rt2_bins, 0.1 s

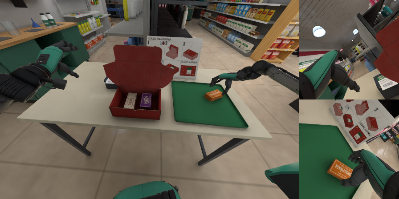R 559 -535 873, 1 1 -100, 97 25 1, 73, tips 15 3 124, 21 91 125, 4 91 125, -12 91 122, -28 93 108. L 623 224 1061, 79 -21 -58, -57 14 -81, 96, tips 15 12 123, 21 -106 124, 4 -106 125, -12 -107 122, -28 -104 102. Base. Camera 154 -15 1266, 69 -14 -71, -18 -98 3

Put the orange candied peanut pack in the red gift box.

0 128 128 120 128 128 128 63 128 129 128 128 127 128 128 127 128 128 128 128 128 127 128 128 128 128 128 128 128 0 128 128 128 128 128 128 128 128 128 128 128 128 128 128 128 128 128 128
